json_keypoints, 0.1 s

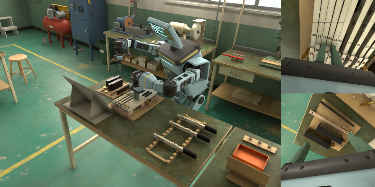R 490 -288 223, 0 0 -100, 35 94 0, 110. L 494 78 92, 0 0 -100, 41 -91 0, 16. Base. Camera 1156 1461 1032, -39 -77 -50, -90 44 1
{"right": {"points": [489.4, -288.9, 342.5, 466.8, -349.2, 222.2, 512.5, -227.5, 222.8]}, "left": {"points": [494.0, 77.7, 211.6, 501.2, 61.5, 91.6, 486.7, 94.0, 91.6]}, "base": [0.0, 0.0, 0.000]}

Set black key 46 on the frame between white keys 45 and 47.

{"right": {"points": [489.1, -289.1, 342.6, 466.8, -349.2, 222.1, 512.4, -227.5, 223.0]}, "left": {"points": [494.0, 77.7, 223.1, 501.2, 61.6, 103.1, 486.6, 94.0, 103.1]}}
